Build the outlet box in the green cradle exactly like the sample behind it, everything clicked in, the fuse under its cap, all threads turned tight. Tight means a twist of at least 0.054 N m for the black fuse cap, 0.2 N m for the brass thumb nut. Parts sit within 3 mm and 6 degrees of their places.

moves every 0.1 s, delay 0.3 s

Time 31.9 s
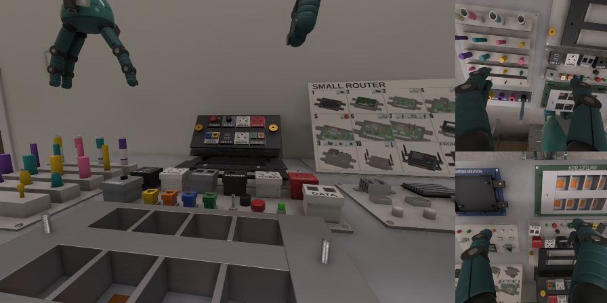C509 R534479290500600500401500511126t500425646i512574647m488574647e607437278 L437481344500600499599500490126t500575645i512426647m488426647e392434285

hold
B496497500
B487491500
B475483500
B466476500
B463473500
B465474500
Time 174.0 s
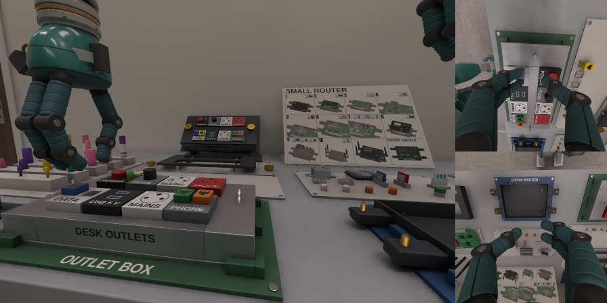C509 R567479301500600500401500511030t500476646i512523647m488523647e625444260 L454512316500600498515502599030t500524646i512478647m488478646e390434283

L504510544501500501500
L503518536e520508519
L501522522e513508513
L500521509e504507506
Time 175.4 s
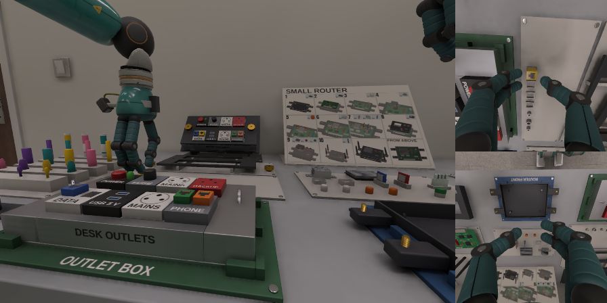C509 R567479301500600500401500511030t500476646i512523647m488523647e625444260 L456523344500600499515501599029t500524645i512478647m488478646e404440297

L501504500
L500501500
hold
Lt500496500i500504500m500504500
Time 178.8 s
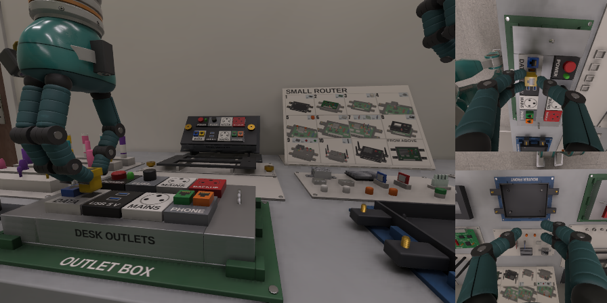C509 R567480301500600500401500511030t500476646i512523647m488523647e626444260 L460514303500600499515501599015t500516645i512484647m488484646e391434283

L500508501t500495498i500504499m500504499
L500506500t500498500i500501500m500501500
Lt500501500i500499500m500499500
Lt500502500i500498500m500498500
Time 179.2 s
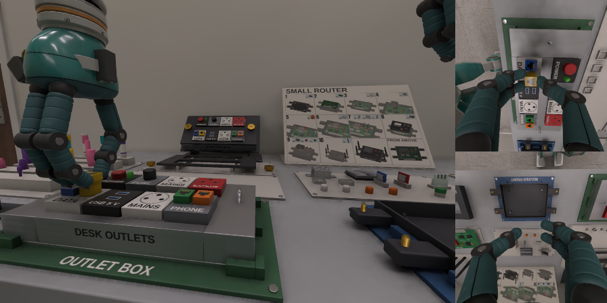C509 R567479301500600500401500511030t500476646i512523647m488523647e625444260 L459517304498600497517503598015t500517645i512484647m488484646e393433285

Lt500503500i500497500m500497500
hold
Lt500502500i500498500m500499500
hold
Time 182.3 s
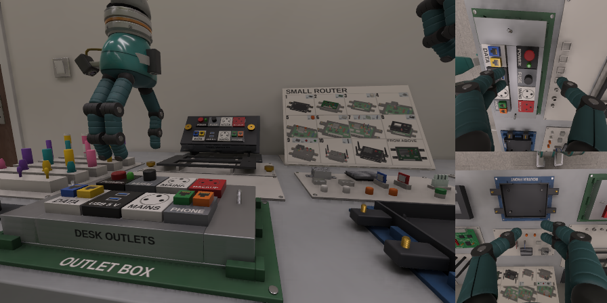C509 R567480301500600500401500511030t500476646i512523647m488523647e626444260 L467509326499600498515502599094t500556646i512445647m488445647e406433295

L516499548
L516499548
L516500547501499500500
L514500544
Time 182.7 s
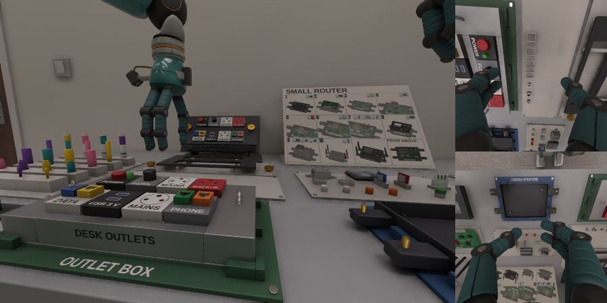C509 R567480301500600500401500511030t500476646i512523647m488523647e625444260 L474509345499600498515502599099t500559645i512442647m488443646e416436301

L513500541
L511500535
L508500528
L505499517
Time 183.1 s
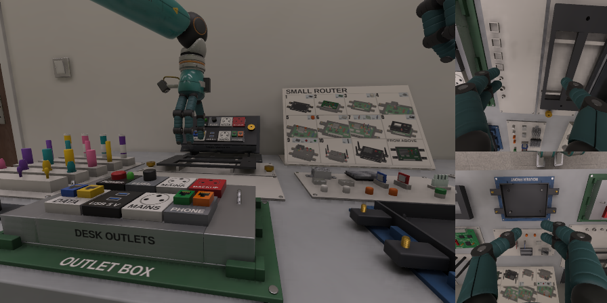C509 R567480301500600500401500511030t500476646i512523647m488523647e625444260 L480509365499600498514502599100t500559645i512442647m488442646e434444309

L502499507
hold
hold
hold
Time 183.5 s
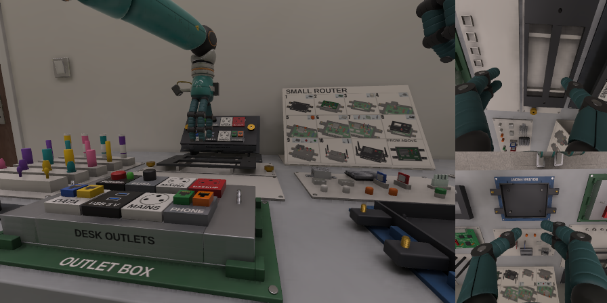C509 R567480301500600500401500511030t500476646i512523647m488523647e625444260 L484509377500600498514502599100t500559645i512442647m488442646e451452312

Lt500504500i500497500m500496500
Lt500516497i500485497m500484497
Lt500530490i500469490m500469490
Lt500535484i500462484m500463485
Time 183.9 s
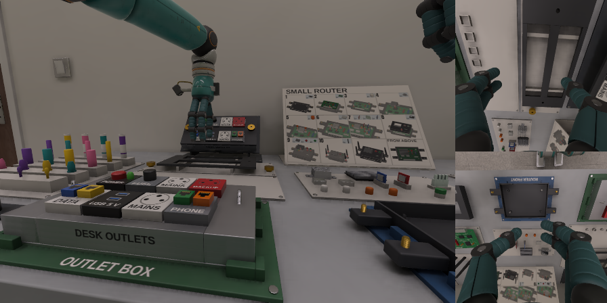C509 R567480301500600500401500511030t500476646i512523647m488523647e626444260 L484509378499600499514501599101t500560645i512441647m488442646e451452312

Lt500528483i500470484m500470484
Lt500516488
Lm500493495
hold
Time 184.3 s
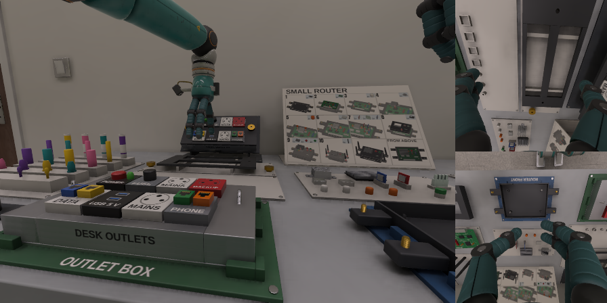C509 R567480301500600500401500511030t500476646i512523647m488523647e626444260 L484509378499600499514501599126t500595632i512404633m488404634e451452312

hold
B505499500
B515497500
B525495500
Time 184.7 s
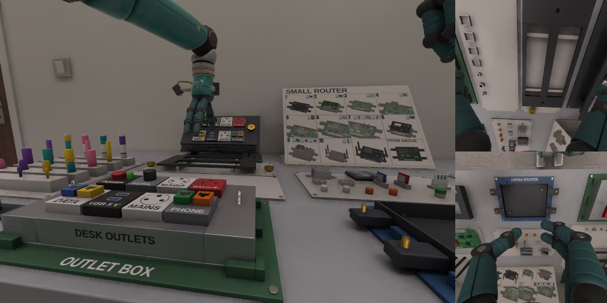C509 R567480301500600500401500511030t500476646i512523647m488523647e626444260 L484509378499600499514501599126t500602626i512399629m488397628e451452312

B526495500
B515497500
hold
hold
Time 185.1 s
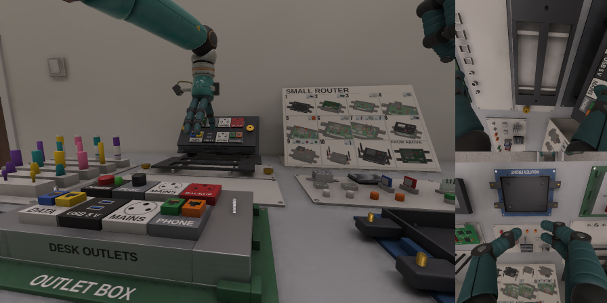C509 R567480301500600500401500511030t500476646i512523647m488523647e625444259 L484510378499600499514501599126t500602626i512399629m488397629e450452311

hold
hold
L500502502500500501500
L500500500
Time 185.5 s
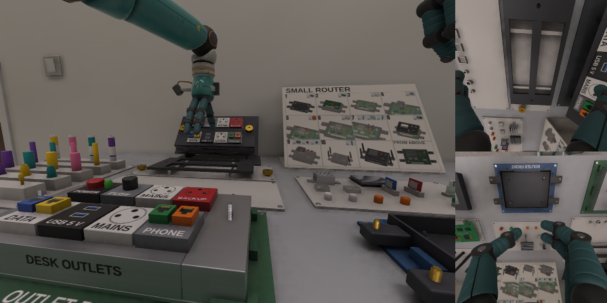C509 R567479301500600500401500511030t500476646i512523647m488523647e626444260 L484509378500600499514501599126t500602626i512399629m488397629e451452312

hold
hold
hold
L500507501t500493506i500508505m500508505
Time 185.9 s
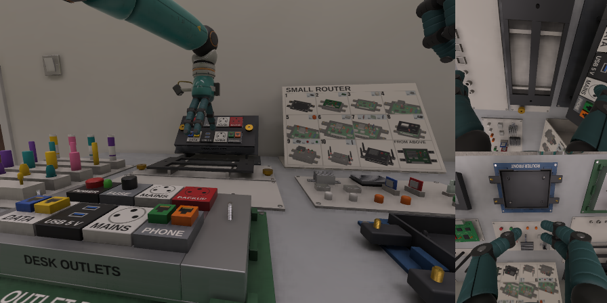C509 R567480301500600500401500511030t500476646i512523647m488523647e626444260 L484509378499600499514501599126t500602626i512399629m488397629e451452312

L500513501t500488510i500513508m500514508
L500515502500500499500t500488510i500513508m500512507
L499515502t500489509i500512508m500511507
L499516502t500499501i500501500m500501500
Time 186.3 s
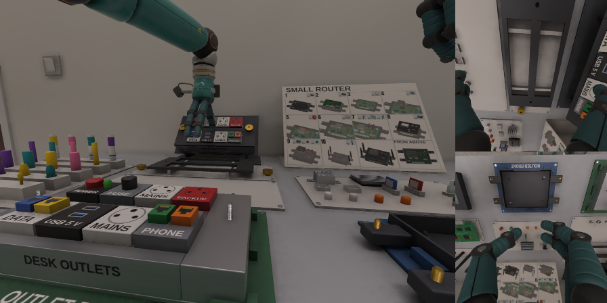C509 R567480301500600500401500511030t500476646i512523647m488523647e626444260 L484512378499600499514501599126t500596630i512405633m488405633e451453312

L499515502t500496502i500503501m500504502
L500515502t500495503i500504503m500505503
L500516502500501499500t500496503i500503503m500503503
L500516501i500502502m500502502
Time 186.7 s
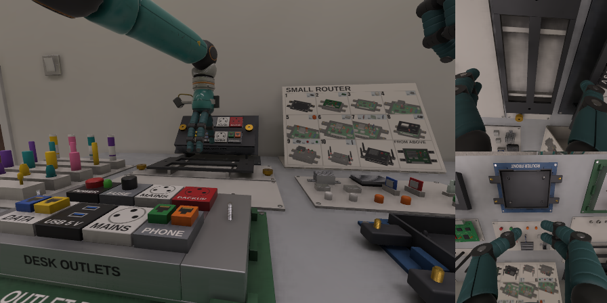C509 R567480301500600500401500511030t500476646i512523647m488523647e626444260 L484518379500600499514501599126t500589637i512413638m488412638e451456313

L500515500t500501499m500499499
L501515500t500497502i500504502m500503501
L501514499t500498501i500502501m500502502
L500508500i500502501m500501501
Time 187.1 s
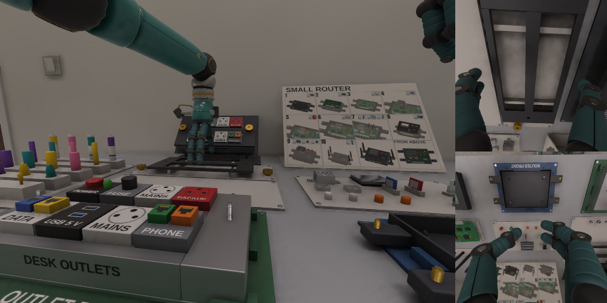C509 R567480301500600500401500511030t500476646i512523647m488523647e626444260 L484525379500600499515501599126t500585640i512416641m488415640e451460313

Lt500495502i500505502m500504502
L500500500t500501500i500500501m500501500
Lt500498501i500502501m500503501
Lt500497503i500504503m500505504
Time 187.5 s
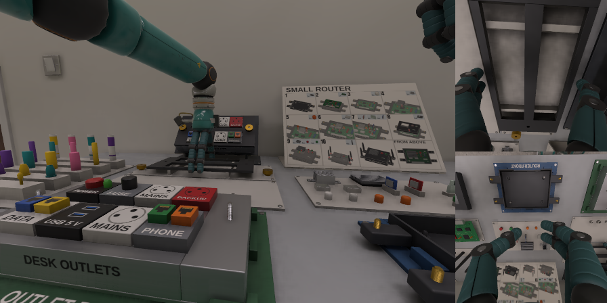C509 R567480301500600500401500511030t500476646i512523647m488523647e626444260 L484530379500600499515501599126t500583641i512418642m488417641e451463313

Lt500489505i500512504m500509505
Lt500489503i500510503m500509504
Lt500499500i500499500m500499499
Lt500498501i500501501m500499500
Lt500494503i500505502m500503501
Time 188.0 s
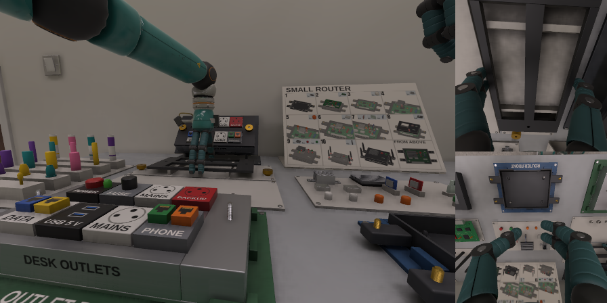C509 R567480301500600500401500511030t500476646i512523647m488523647e626444260 L484530379500600499515501599126t500576644i512426645m488425646e451463314

Lt500493503i500508503m500506502
Lt500489504i500511504m500509503
L500498500t500486504i500513504m500510504
L500495500
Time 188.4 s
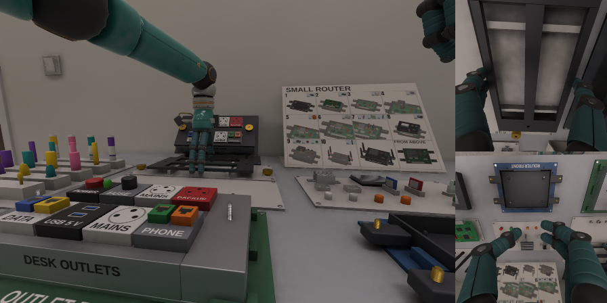C509 R567480301500600500401500511030t500476646i512523647m488523647e626444260 L484530379500600499515501599126t500576645i512425645m488425645e451463314

L500486499
L499477496
L498469485
L496466473
L493475463
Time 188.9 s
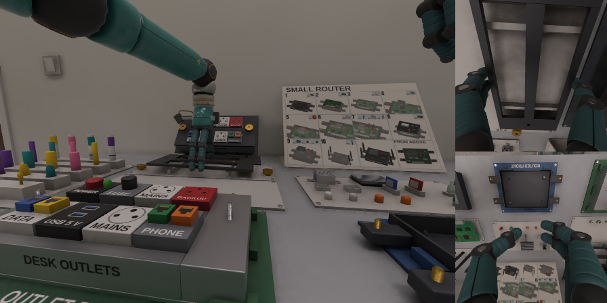C509 R567480301500600500401500511030t500476646i512523647m488523647e626444260 L484527379500600499515501599126t500575645i512426646m488426646e450461313

L492489456
L492496451e461475486
L493499449
L492500448
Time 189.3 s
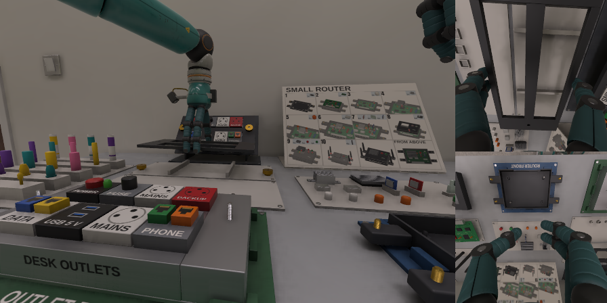C509 R567480301500600500401500511030t500476646i512523647m488523647e626444260 L482514366500600500515500599126t500575645i512426646m488426646e431445309

L492500447
L492500448
L492500448
L492500448e480489484
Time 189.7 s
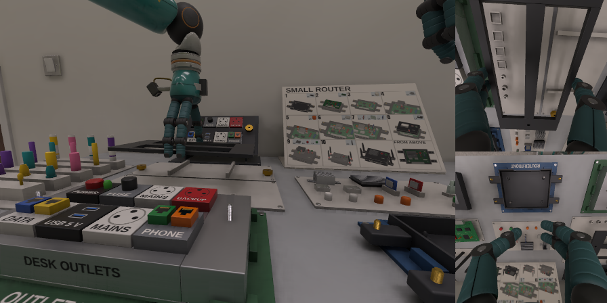C509 R567480301500600500401500511030t500476646i512523647m488523647e626444260 L479513346500600500515500599126t500575645i512426646m488426646e420439304

L492500448e484489485
L492500448e485492486
L492500450
L494504461
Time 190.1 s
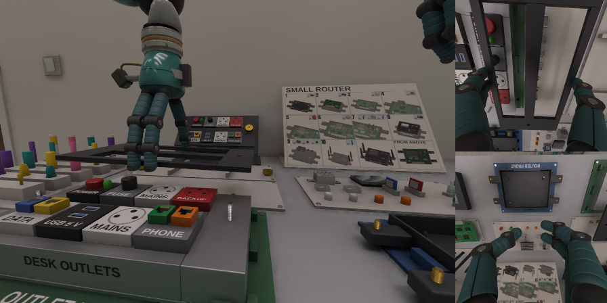C509 R567480301500600500401500511030t500476646i512523647m488523647e626444260 L476513323500600500515500599126t500575645i512426646m488426646e409434297

L497507477
L499507489
L499504497
hold
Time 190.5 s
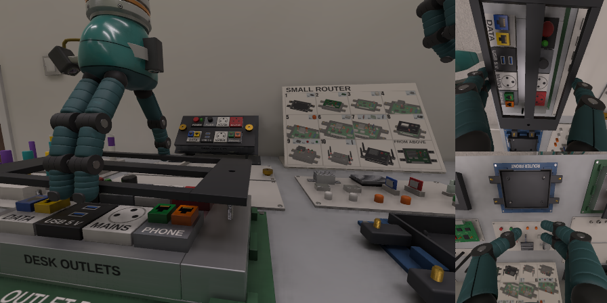C509 R567479301500600500401500511030t500476646i512523647m488523647e626444260 L473514301500600500515500599126t500575645i512426646m488426646e402431292

hold
L500500500
hold
hold
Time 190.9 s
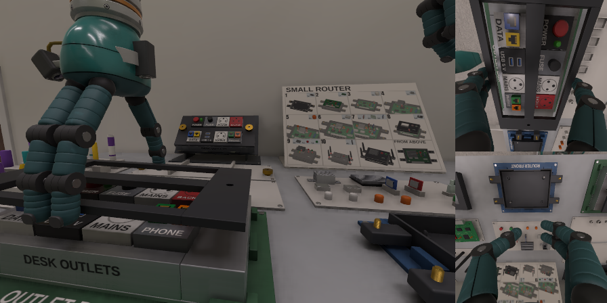C509 R567479301500600500401500511030t500476646i512523647m488523647e625444260 L472516300500600499515501599126t500575645i512426646m488426646e402432292

L500504500500500499500
L500509500499500498500
L500510500t500486505m500508503
L500508500
L500508500
L500509500
